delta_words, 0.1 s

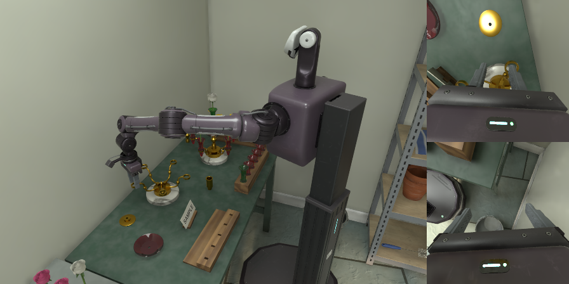R 472 894 1689, -38 93 0, 0 0 100, 110. L -368 829 1071, 0 100 0, -62 0 78, 44. Base. Camera 984, -1 51 86, 100 3 0

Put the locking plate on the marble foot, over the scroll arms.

L left 20 down 23 near 35 cw 12 tipleft 1 B500500500
